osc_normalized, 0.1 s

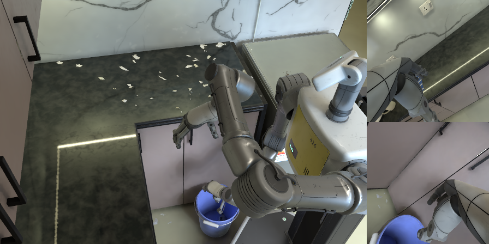R 325 -302 461, -4 -28 -96, 54 -82 21, 41, tips 12 11 134, 16 91 135, 7 47 80, -11 43 72. L 484 -63 1214, 0 0 -100, -100 0 0, 104, tips 9 10 133, 25 -112 135, 6 -113 135, -11 -113 131. Camera 691 680 2070, -15 -68 -72, -98 21 1

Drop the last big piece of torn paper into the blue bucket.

done
